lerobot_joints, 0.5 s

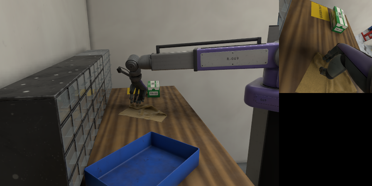R joints 65 86 175 -22 -85 109, 282 -645 51, 29 -8 -95, -94 -19 -27, 26, tips 15 27 122, 21 68 123, 4 68 123, -13 69 119, -28 72 108. Torso joints 673. Camera 1093 163 423, -70 -66 -28, -68 73 -3
{"j1.pos": 65.0, "j2.pos": 86.3, "j3.pos": 174.8, "j4.pos": -22.3, "j5.pos": -85.4, "j6.pos": 108.8, "grip.pos": 28, "thumb_x.pos": 14.9, "thumb_y.pos": 26.9, "thumb_z.pos": 121.8, "index_x.pos": 20.8, "index_y.pos": 67.7, "index_z.pos": 123.4, "middle_x.pos": 4.1, "middle_y.pos": 68.2, "middle_z.pos": 123.0, "ring_x.pos": -12.9, "ring_y.pos": 68.8, "ring_z.pos": 119.3, "little_x.pos": -27.7, "little_y.pos": 71.6, "little_z.pos": 108.0, "t1.pos": 672.9}

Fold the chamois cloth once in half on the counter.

{"j1.pos": 58.7, "j2.pos": 88.0, "j3.pos": 174.6, "j4.pos": -27.3, "j5.pos": -96.5, "j6.pos": 112.1, "grip.pos": 28, "thumb_x.pos": 14.7, "thumb_y.pos": 26.2, "thumb_z.pos": 121.8, "index_x.pos": 21.0, "index_y.pos": 67.1, "index_z.pos": 123.4, "middle_x.pos": 4.0, "middle_y.pos": 67.5, "middle_z.pos": 122.8, "ring_x.pos": -12.9, "ring_y.pos": 68.9, "ring_z.pos": 119.2, "little_x.pos": -27.6, "little_y.pos": 71.6, "little_z.pos": 108.1, "t1.pos": 672.8}
